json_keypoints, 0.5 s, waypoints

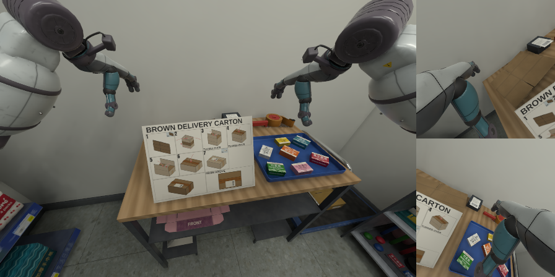R 651 -304 312, 0 0 -100, 100 0 0, 119, tips 21 -45 130, 30 160 131, 6 160 131. L 704 258 331, 0 0 -100, -100 0 0, 119, tips 22 45 130, 30 -160 130, 6 -160 131. Base. Camera 225 -5 535, 79 -4 -61, -6 -100 0
{"right": {"points": [651.3, -304.1, 432.0, 581.6, -304.4, 312.1, 720.6, -304.4, 311.9], "thumb": [21.4, -44.5, 129.9], "index": [30.0, 159.9, 130.9], "middle": [5.6, 160.4, 131.4]}, "left": {"points": [703.6, 258.1, 450.9, 634.2, 257.6, 330.8, 773.2, 257.6, 331.0], "thumb": [21.6, 44.7, 130.0], "index": [30.0, -159.8, 130.3], "middle": [5.6, -160.2, 131.3]}, "base": [0.0, 0.0, 0.000]}

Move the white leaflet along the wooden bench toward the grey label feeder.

{"right": {"points": [651.0, -303.5, 432.2, 581.4, -303.8, 312.3, 720.4, -303.8, 312.1], "thumb": [20.9, -44.6, 129.7], "index": [29.9, 160.0, 130.8], "middle": [5.7, 159.7, 131.9]}, "left": {"points": [703.4, 258.7, 450.9, 634.0, 258.2, 330.8, 773.0, 258.2, 330.9], "thumb": [21.6, 45.0, 129.8], "index": [29.9, -159.6, 130.9], "middle": [5.7, -160.5, 131.4]}, "base": [15.4, -54.5, 0.050]}
